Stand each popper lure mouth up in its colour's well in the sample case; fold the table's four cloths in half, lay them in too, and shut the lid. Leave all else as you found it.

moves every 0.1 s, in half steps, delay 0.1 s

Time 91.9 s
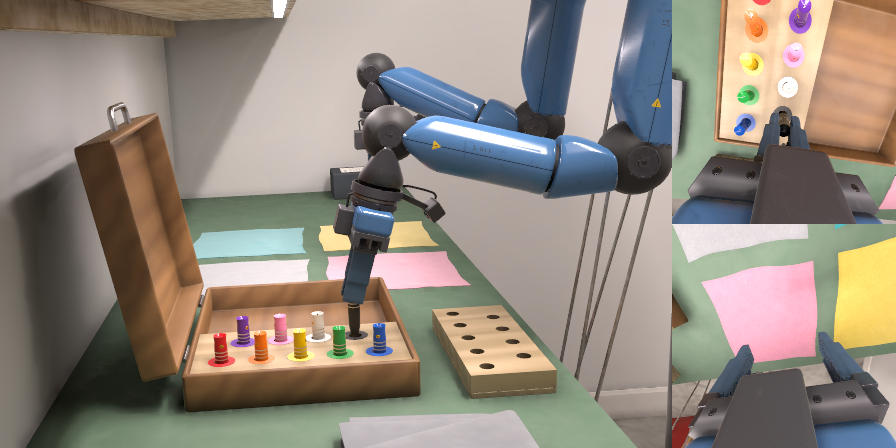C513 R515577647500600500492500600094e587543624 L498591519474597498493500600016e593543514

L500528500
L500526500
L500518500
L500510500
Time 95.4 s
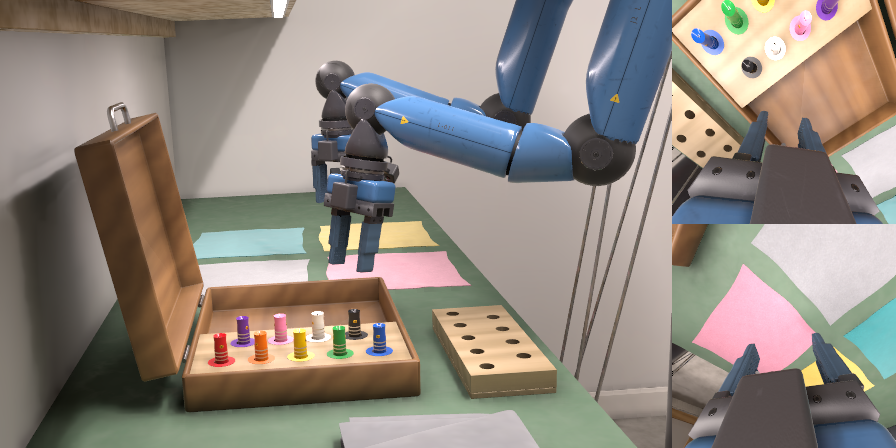C513 R494579636500600500414500550077e570540625 L498584544484598491422493562045e582541522

R479504489500470500500 L500498534506466498500
R479502489500470500500 L500496536504466498500
R479502489500470500500 L498496536504468498500
R479502489500470500496 L500498536506468496504
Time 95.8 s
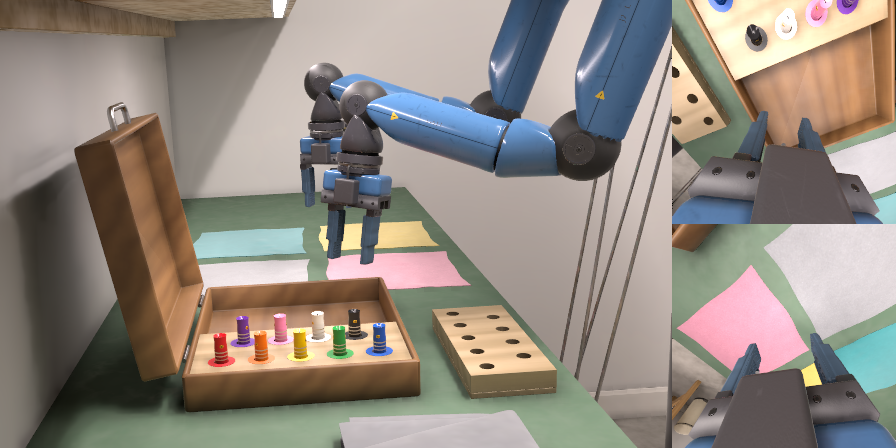C513 R489580634501600500404501529073e566539625 L498584552488599491409492540045e578539525

R477502489500470502500 L500498536506466496500
R479502489500472502500 L500498536504468498505
R479502489500472500500 L500498536504468498500
R479502489500470500496 L500498536506466498500
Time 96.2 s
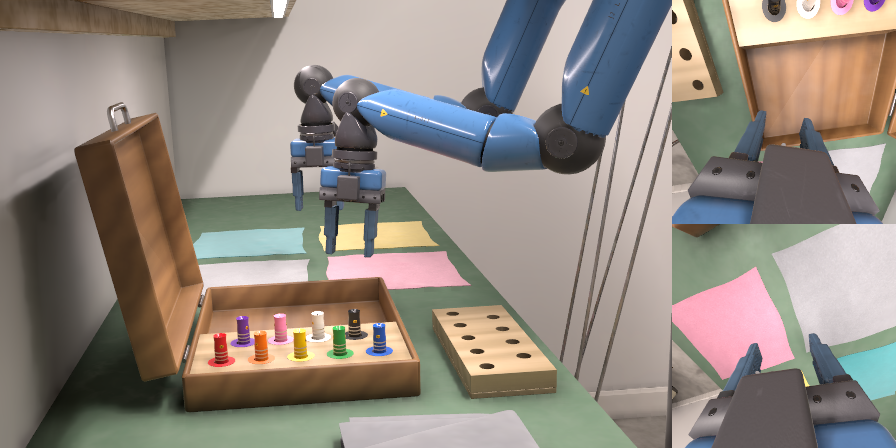C513 R484581632500600500400500507069e562537624 L499584559492599492401493516050e574537529

R479502487500470500500 L498496536506466498500
R479502487500470500500 L500496536504466498500
R479502489500470500500 L500498538504468498503
R479502489500470502496 L500498536506468498500
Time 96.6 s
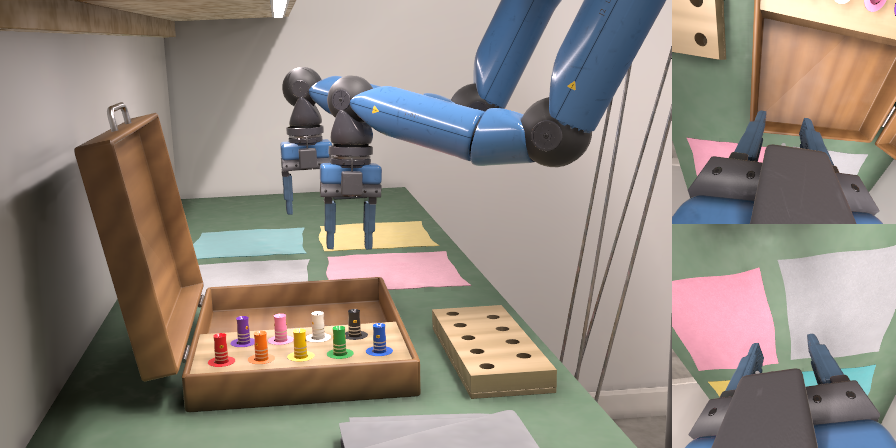C513 R479582629501600500401501483065e558535624 L498583568495600494401495489053e570535533

R477502489500470502500 L500496536506468498500
R479502489500470500500 L500498536504468498500
R479502489500470500500 L498498536504466498500
R479502489500472500496 L498498536506466498503
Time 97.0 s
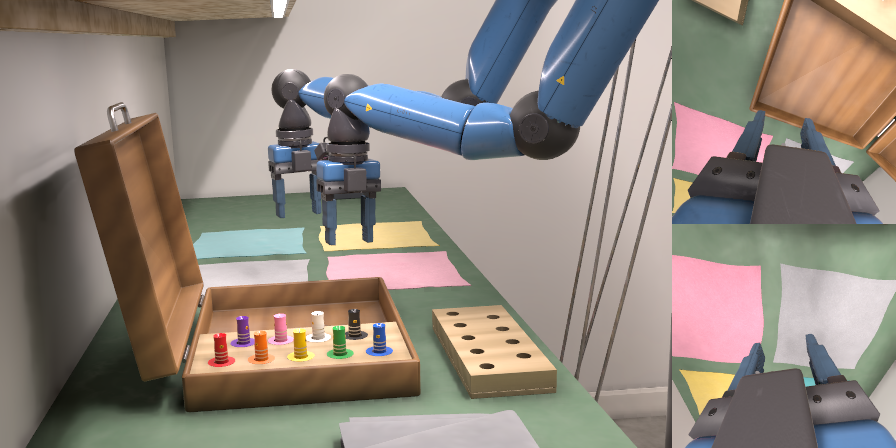C513 R474582627500600500408500461061e553533623 L498583576498600496407497464053e567533536

R480502491500474500500 L500498536506470498500
R484502491500476500500 L500496532504472498500
R488502493500484500500 L501498522502480498500
R492498496500490502500 L499498514502488500500
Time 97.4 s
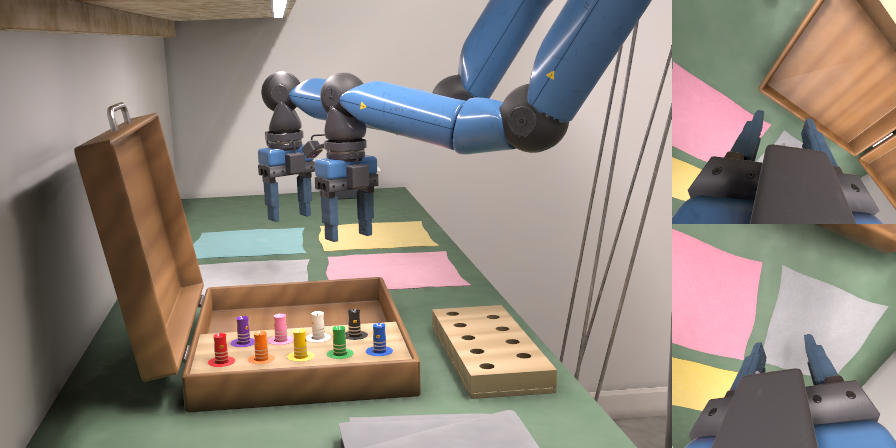C513 R470583625500600500416501446057e550531623 L498583582500600499416500446056e565531539

R498498498 L500500506502494500500
hold
hold
hold
R500500500 B500501497
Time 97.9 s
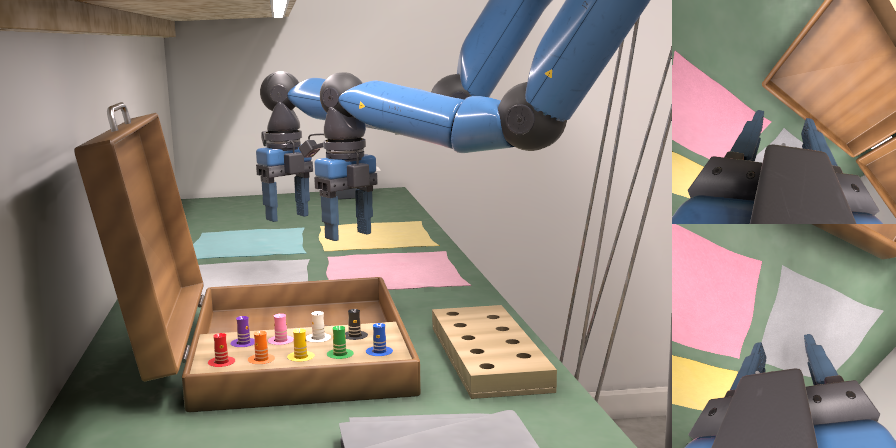C513 R470583625500600500417500444057e550531622 L498583583500600500417500444056e565531539

B499505487
B498511473
B497517459
B497521448
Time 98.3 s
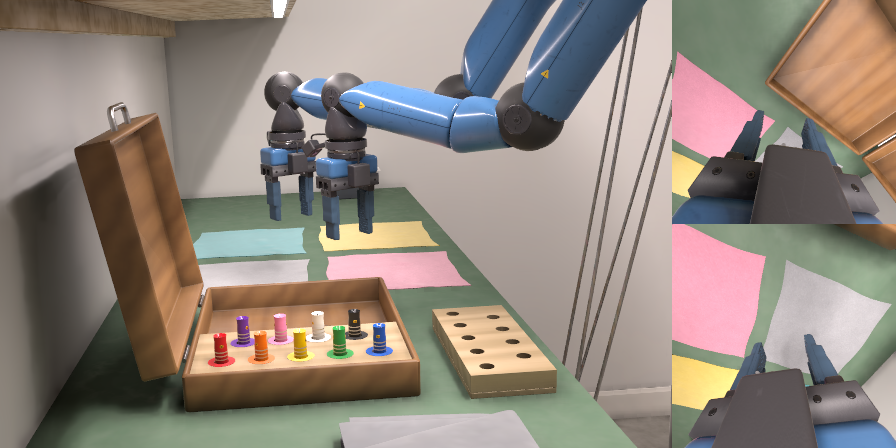C513 R474583631500600500414500449057e555531623 L500583587500600500414500449056e564531539

B497524439
B497527432
B496528428
B496528428
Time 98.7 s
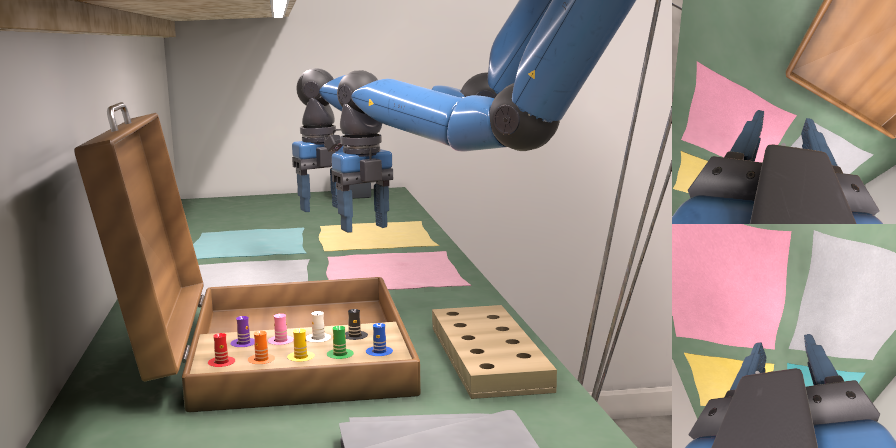C513 R491583646500600500406500466057e569531624 L508583599500600500406500466056e561531540

B497527432
B497525437
B497522445
B497517456
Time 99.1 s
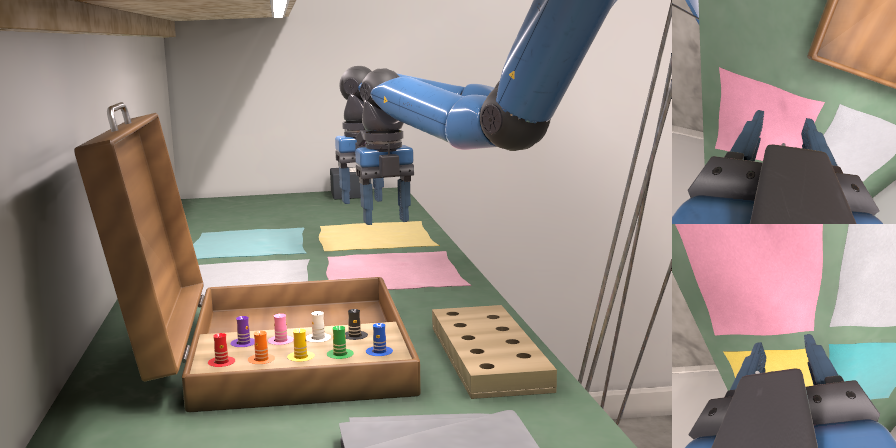C513 R511583659500600500401500486057e583531622 L518583609500600500401500486056e558531541

B498512469
B499506484
hold
L500500502
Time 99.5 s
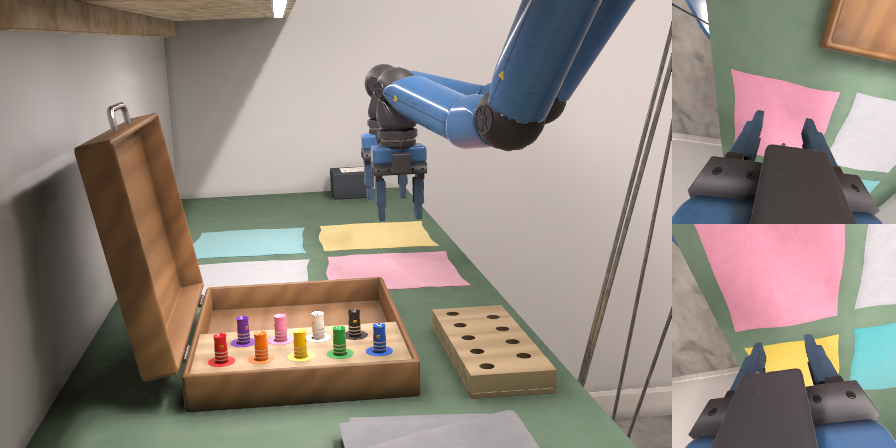C513 R519583663500600500400500494057e587531621 L522583613500600500400500494056e557531541

hold
hold
hold
R500506498 L500506498
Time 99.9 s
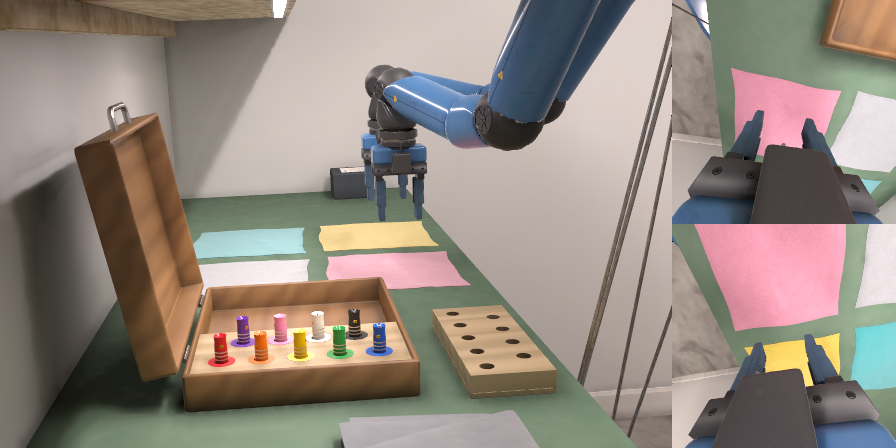C513 R519583663500600500400500494057e587531621 L522583613500600500400500494056e557531541

R500516498 L500518498
R500532496 L500534496
R500546494 L498546494
R500556492 L498556492
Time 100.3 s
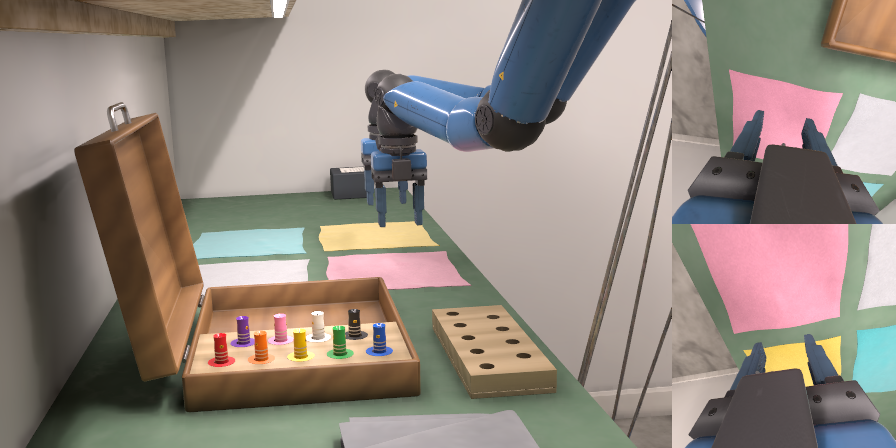C513 R519588662500600500400500494057e587532620 L522588612500600500400500494056e558531540

R498560490 L498560492
R498560492 L498560494
R500556494 L498556494
R500548496 L498548496
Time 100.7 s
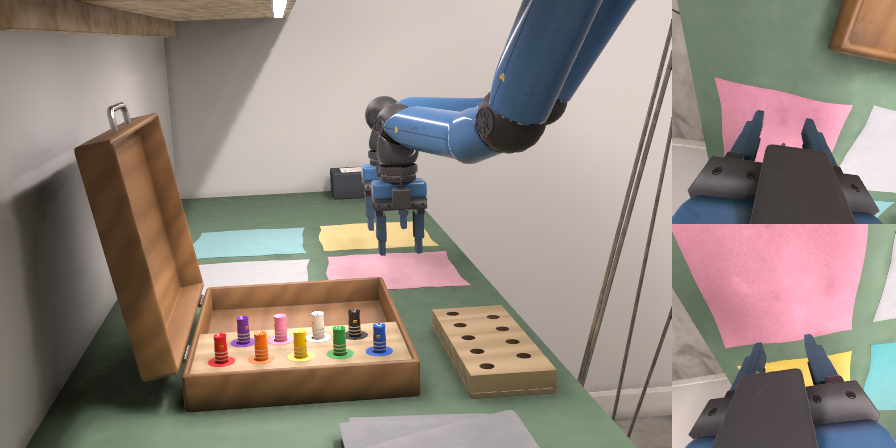C513 R519601661500600500400500494057e586531620 L522602611500600500400500494056e557531540

R500540498 L500540498
R500532498 L500532500
R502526498 L500526498
R500516500 L500518498
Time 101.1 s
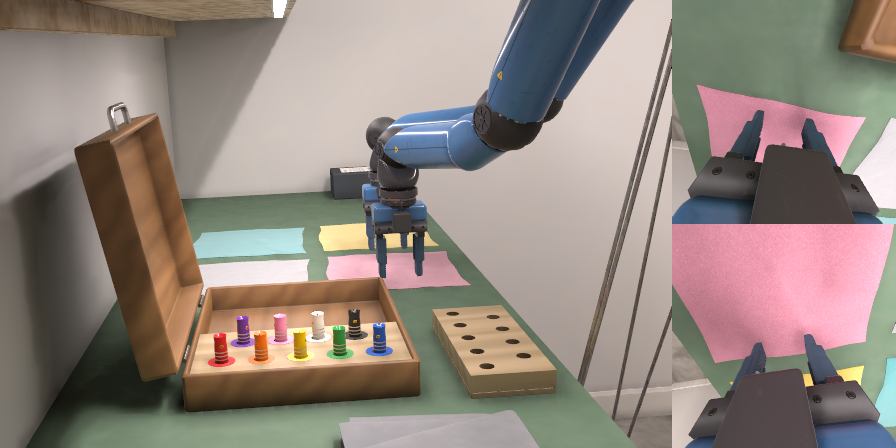C513 R519610660500600500400500494057e585530620 L522610610500600500400500494056e557531542

R500508500 L500510500
R500504500
L500500500500502500500
hold
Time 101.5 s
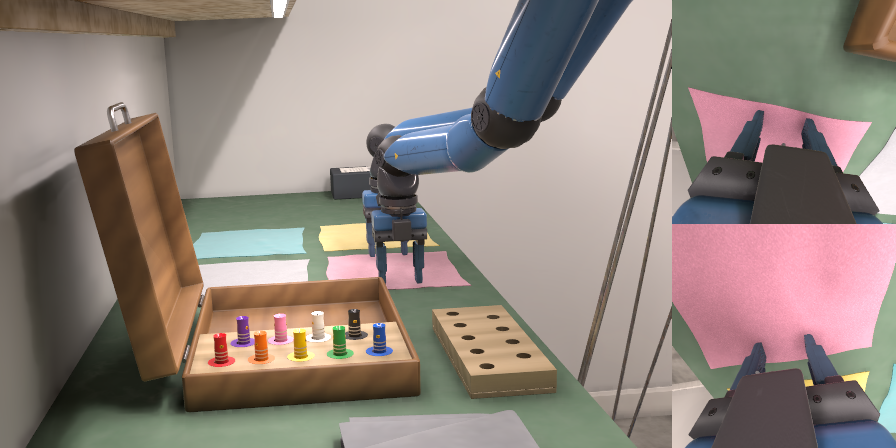C513 R519612660500600500400500494057e585530621 L522612610500600500400500494056e556530542

hold
R500502500 L502502500
R500504500 L502504500
R500506500 L500506500
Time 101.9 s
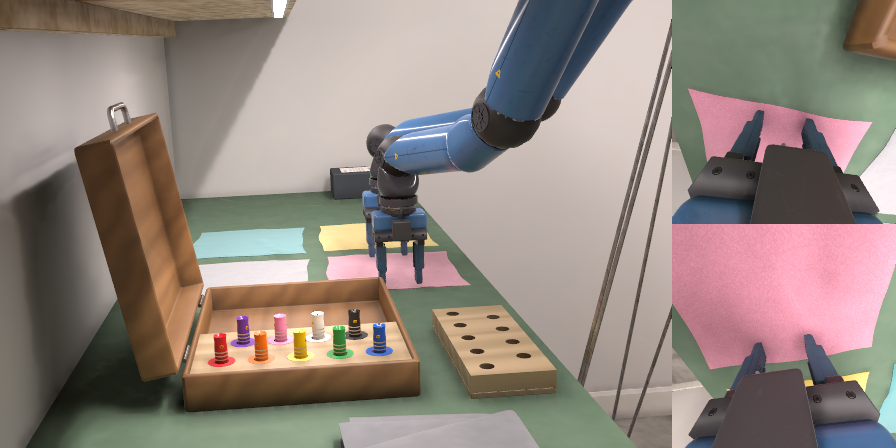C513 R519613660500600500400500494057e584530621 L522613610500600500400500494056e556530542

hold
R500502500 L500502500
R500502500500502500497
R500500500500502500509
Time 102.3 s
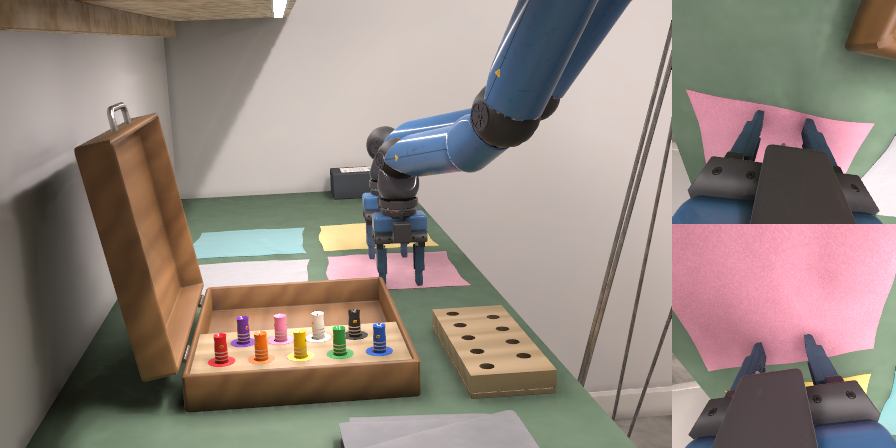C513 R519613660500600500400500494057e584529621 L522613610500600500400500494056e556530543

hold
hold
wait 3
R500502500498498500494 L500502500500500500494
hold
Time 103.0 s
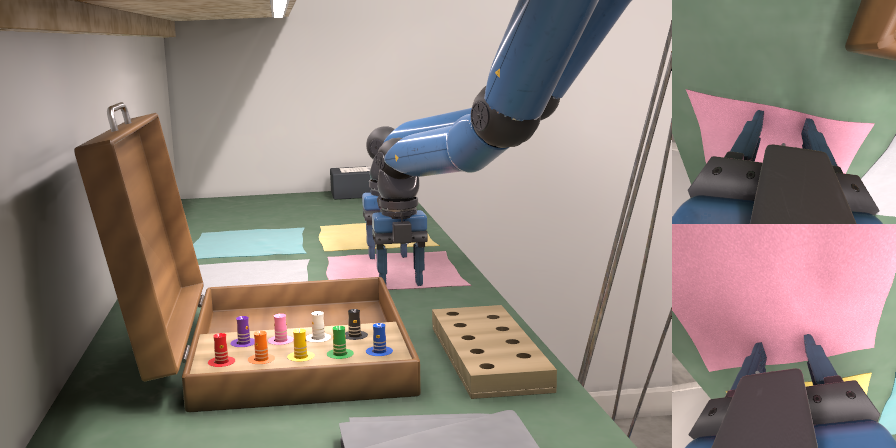C513 R519613660500600500400500494056e584529621 L522613610500600500400500494056e556530543

R500502500500500500500
R500502500
hold
hold
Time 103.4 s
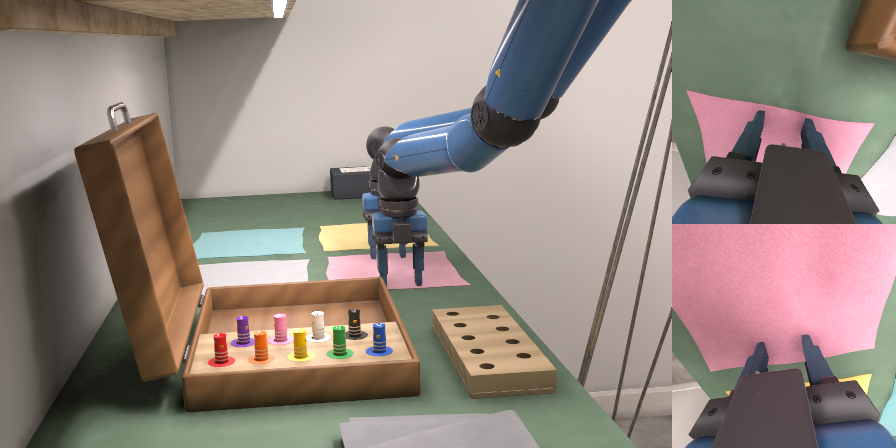C513 R519613660500600500400500494050e584529621 L522613610500600500400500494050e556530543

R500502500500500500494 L500502500500500500493
hold
hold
hold
R500502500500500500497
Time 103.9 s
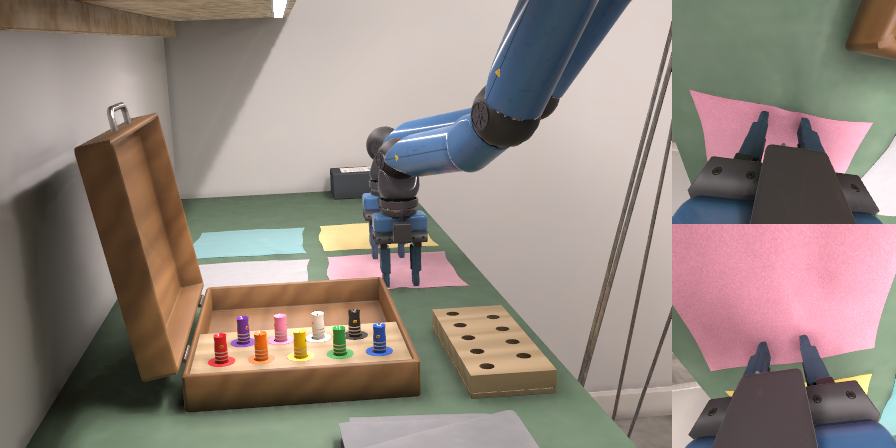C513 R519613660500600500400500494044e584529621 L522613610500600500400500494043e556530543

R500502500500500500490
R500502500500500500496 L500502500500500500494
hold
hold
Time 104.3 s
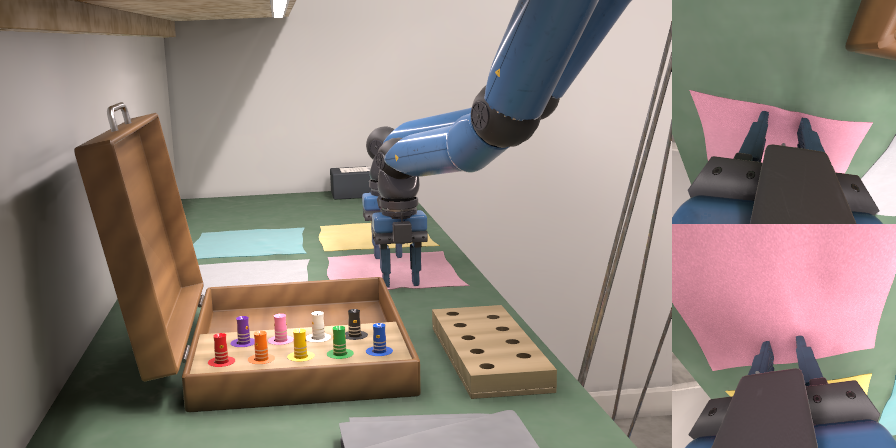C513 R519613660500600500400500494034e584529621 L522613610500600500400500494043e556530543

hold
hold
hold
R500502500500500500494 L500502500500500500494
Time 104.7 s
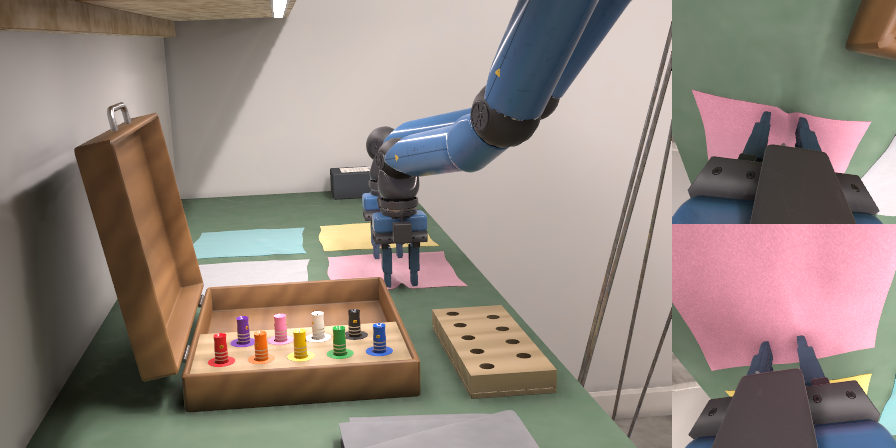C513 R519613660500600500400500494037e584529621 L522613610500600500400500494038e556530543

hold
L500502500500500500497
hold
hold
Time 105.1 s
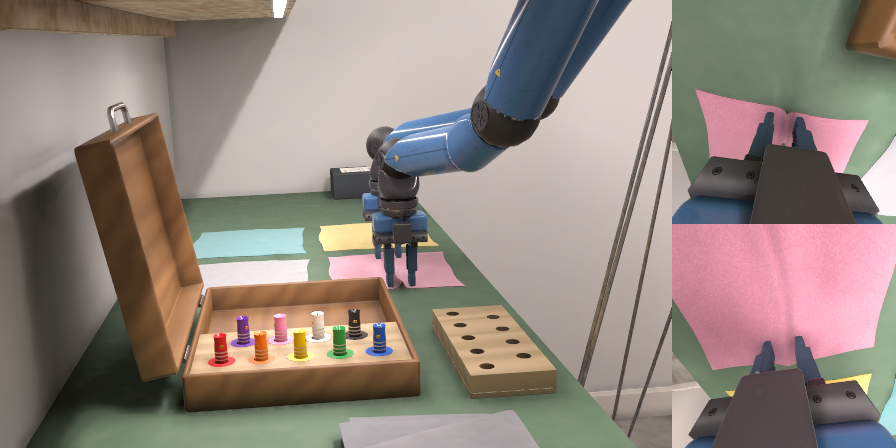C513 R519613660500600501400500494031e584529621 L522613610500600500400500494029e556530543

hold
R500502500498500500494 L500502498500500500496
hold
R500502500500500500497
hold
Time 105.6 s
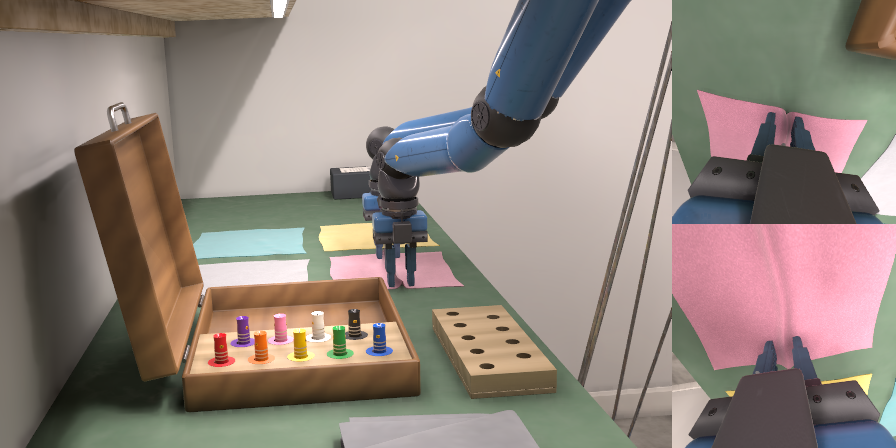C513 R519613660500600500400500494023e584529621 L522613610500600500400500494025e556530543

R500502500500500500496 L500502500500500500494
hold
L500502500500500500497
hold
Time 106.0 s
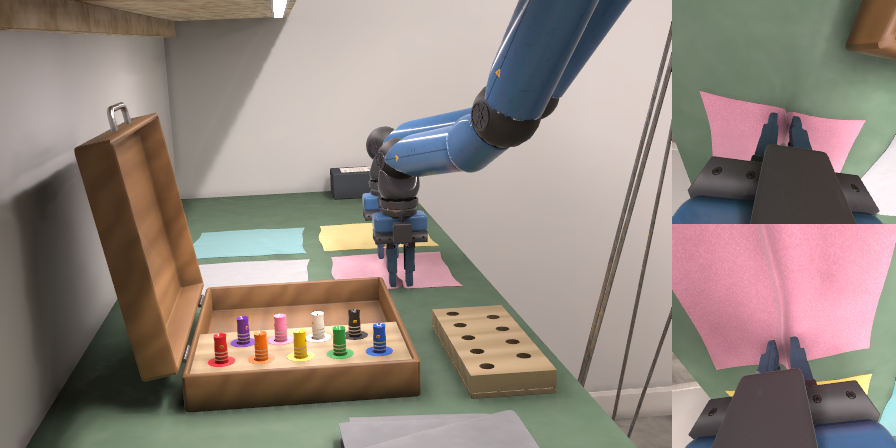C513 R519613660500600500400500494019e584529621 L522613610500600500400500494017e556530543

R500502498500500500493 L500502500500500500496
hold
R500502500 L500502500500500500497
hold
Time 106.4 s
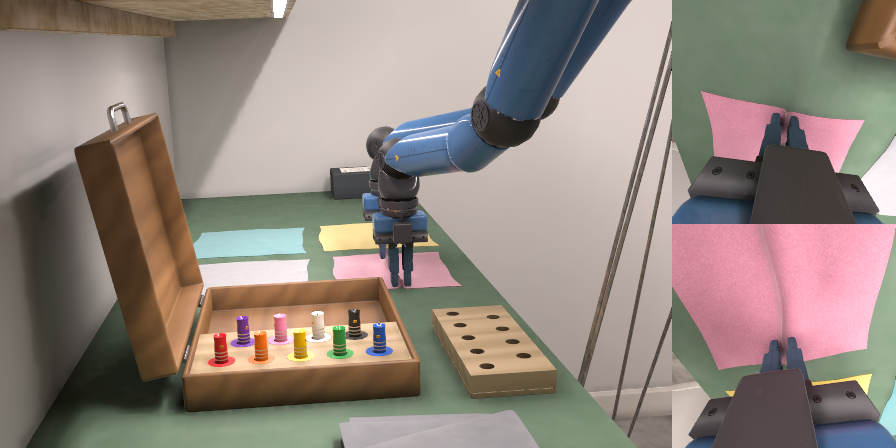C513 R519613660500600500400500494012e584529621 L522613610500600500400500494010e556530543

R500502500500500500496 L500502500500500500497
hold
R500502500500500500497 L500502500500500500503
hold
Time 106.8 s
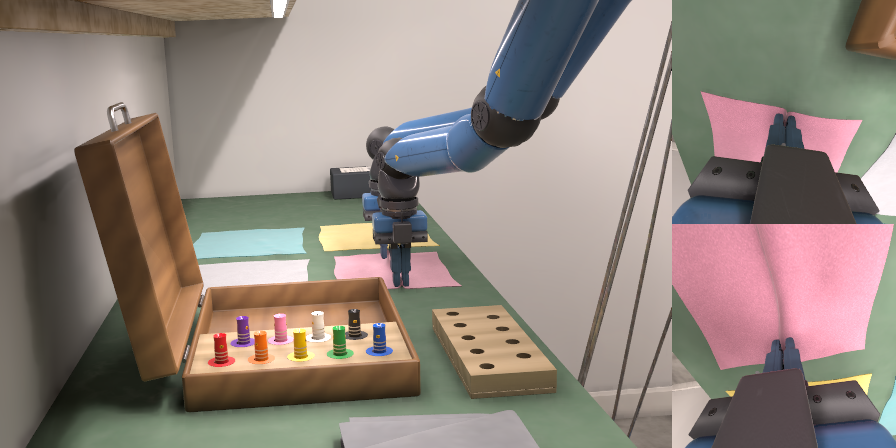C513 R519613660500600501400500494003e584529621 L522613610500600500400500494005e556530543

L500502498500500500495
hold
hold
hold
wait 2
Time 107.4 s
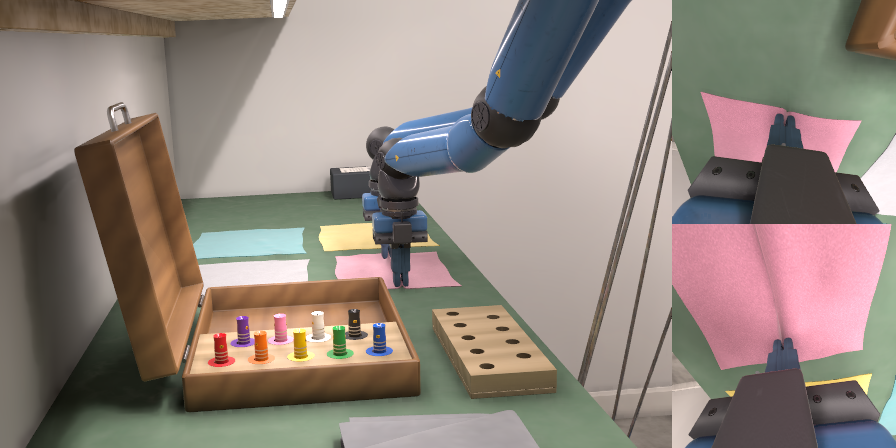C513 R519613660500600501400500494003e584529621 L522613610500600500400500494002e556530542

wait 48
R500498500 L500498500
R500492500 L500492500
R500482500 L500482500
R500472500 L502474500
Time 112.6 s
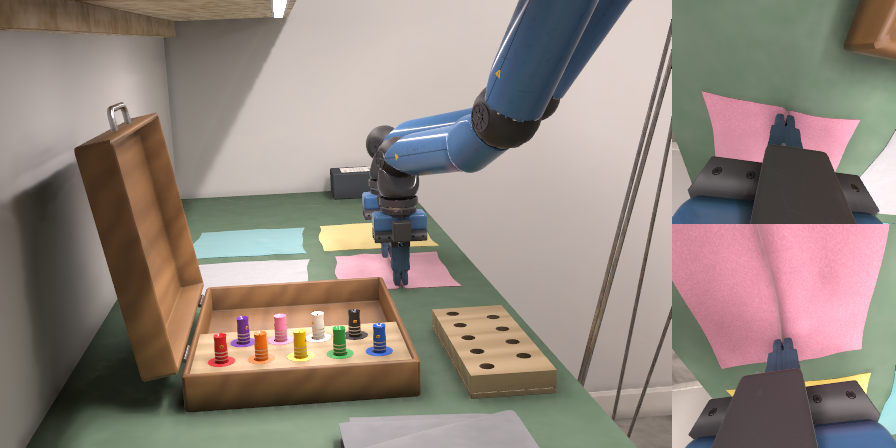C513 R519612660500600500400500494003e585530621 L522612610500600500400500494002e557531542

R500466500 L502468498
R500466500 L500466498
R500466498 L500466500
R500464500 L500464500
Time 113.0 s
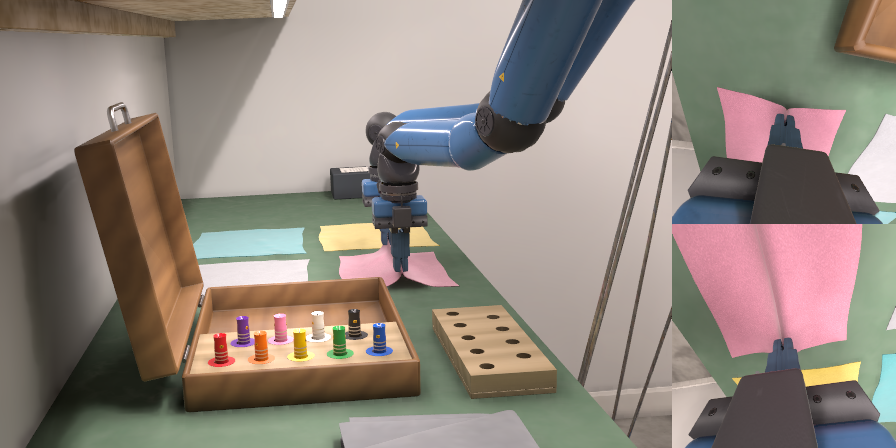C513 R519604660500600501400500494003e586531620 L522604610500600500400500494002e558532540

R498460500 L498460500
R498456498 L496456498
R496452496 L496452496
R496450498 L496450496
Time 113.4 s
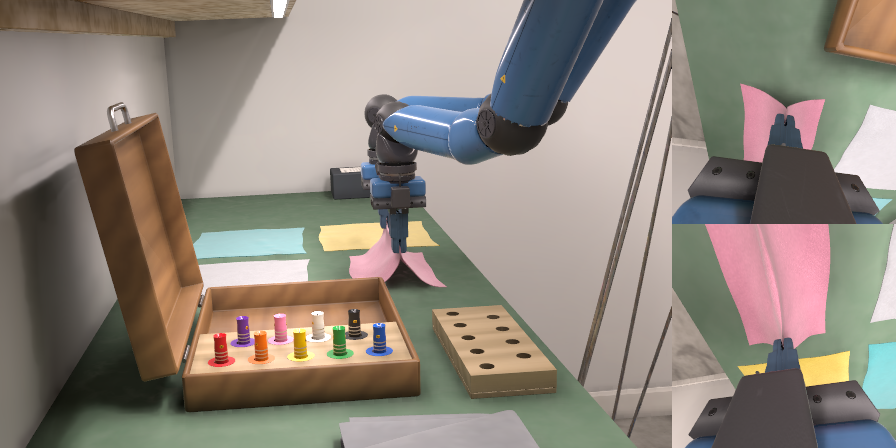C513 R518595660500600501400500494003e587532619 L521595610500600500400500494002e558532539

R496448498 L496450498
R496448498 L496450498
R494450498 L496450498
R494450498 L496450498
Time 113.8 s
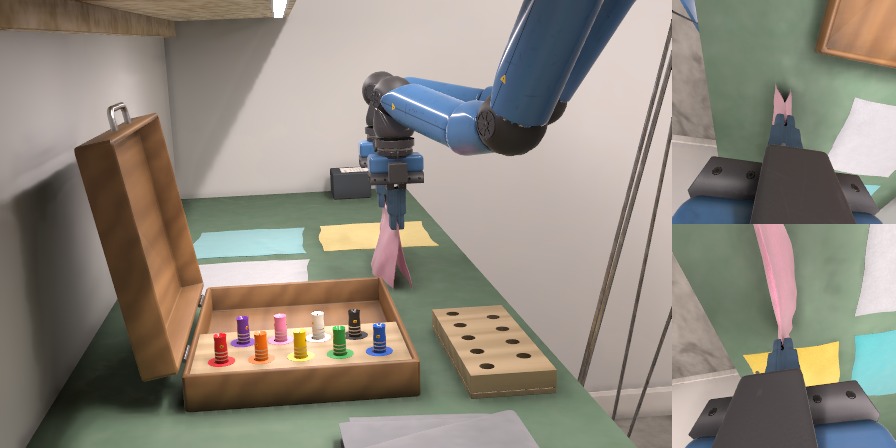C513 R517583659500600501400500494003e586531619 L520583609500600500400500494002e557532539

R496452498 L496452498
R498458496 L496456498
R498470498 L498468498
R498480500 L500482498
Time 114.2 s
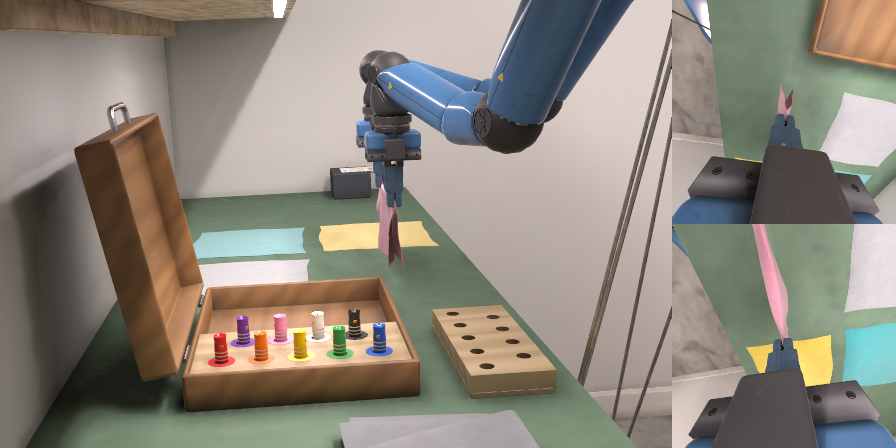C513 R516574659500600501400500494003e585530620 L519574609500600500400500494002e557532540

R500490500 L500492500
hold
hold
hold
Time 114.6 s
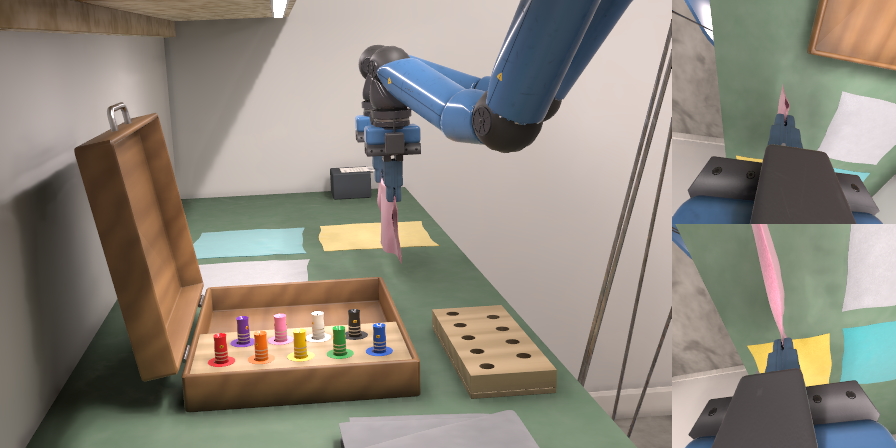C513 R516573659500600500400500494003e584530620 L519573609500600500400500494002e556531540

hold
hold
hold
hold
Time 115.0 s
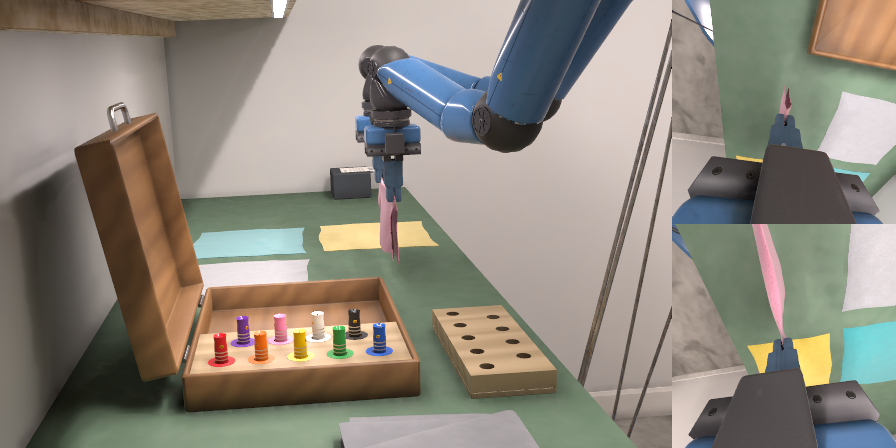C513 R516573659500600500400500494003e584530620 L519573609500600500400500494002e556531540

hold
hold
hold
hold
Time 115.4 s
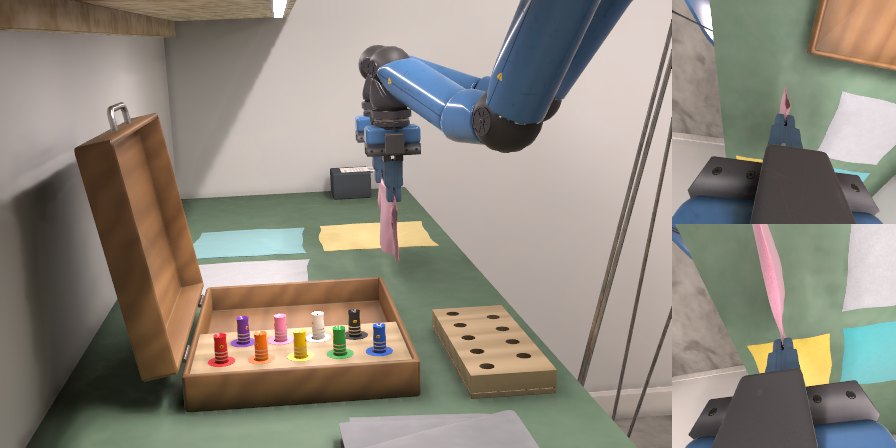C513 R516573659500600500400500494003e584530620 L519573609500600500400500494002e556531540

hold
hold
hold
R498498494500504500500 L492498494500504500500
R497498486498508500500 L485498485500508500500
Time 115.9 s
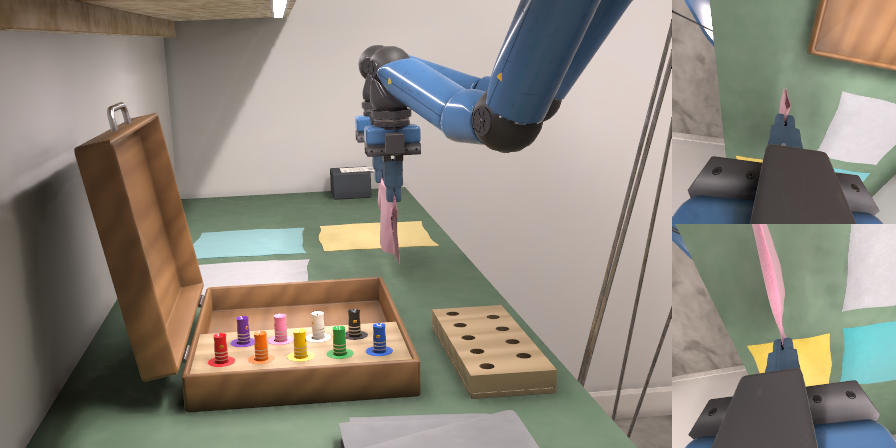C513 R516573658500600500400500495003e584530620 L519573608500600500400500496002e556531540

R495498474498514500500 L469498474500514500500
R494498464500520500500 L456496464500520500500
R492496456500524500500 L448496457500524500500
R490496451498528500500 L446496455500526500500
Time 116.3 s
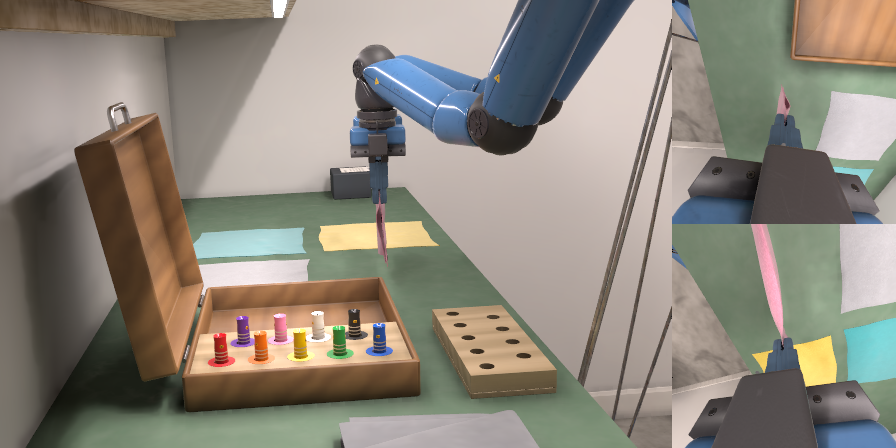C513 R515573651500600500400500509003e585531617 L510573602500600500400500510002e553532537

R490496449498528500500 L444496457500528500500
R490496449498528502500 L444496459500528500500
R490496449498528502500 L444496461500528502500
R491496447498526500500 L446496461500528502500
